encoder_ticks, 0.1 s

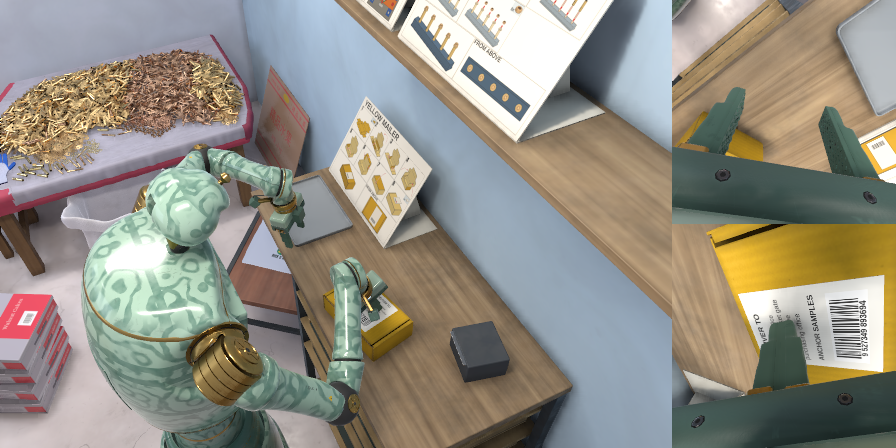R joints 44 12 -50 105 62 -124 0, 504 -47 85, 42 6 -91, -90 -12 -42, 0. L joints 66 56 -61 131 113 -125 60, 401 235 162, 14 2 -99, 77 62 12, 66. Torso joints 309. Base. Camera 21 -848 1346, 30 64 -71, 89 -46 -4
2548,2181,1477,3242,2749,634,2048,0,2796,2681,1352,3537,3335,625,2733,66,309,0,0,2048

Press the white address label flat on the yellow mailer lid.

2564,2178,1472,3197,2725,688,2009,0,2796,2681,1351,3537,3335,625,2733,65,309,0,0,2048
